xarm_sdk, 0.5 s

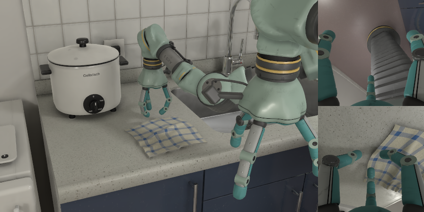R 405 -654 888, 1 0 -100, -4 100 0, 42, tips 0 -29 146, 25 14 146, -25 14 146. L 452 -22 1075, 0 0 -100, 0 -100 0, 142, tips 0 82 147, 71 -41 147, -71 -41 147. Camera 784 371 1398, -33 -85 -41, -93 37 0
right.set_servo_cartesian([404.8, -653.8, 888.5, 180.0, 0.5, -177.5])
right.set_gripper_position(252)
right.move_thumb(0.0, -29.5, 146.3)
right.move_index(24.9, 14.3, 146.5)
right.move_middle(-25.1, 14.4, 146.3)
left.set_servo_cartesian([452.0, -21.8, 1075.4, -179.9, 0.1, 0.0])
left.set_gripper_position(850)
left.move_thumb(0.0, 82.0, 146.6)
left.move_index(71.1, -41.0, 146.5)
left.move_middle(-71.1, -41.0, 146.5)

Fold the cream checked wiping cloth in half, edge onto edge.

right.set_servo_cartesian([400.5, -650.8, 862.0, 179.9, 0.2, -178.2])
right.set_gripper_position(251)
right.move_index(25.2, 14.6, 146.0)
right.move_middle(-25.0, 14.7, 146.3)
left.set_servo_cartesian([452.0, -21.7, 1075.1, -180.0, 0.0, 0.0])
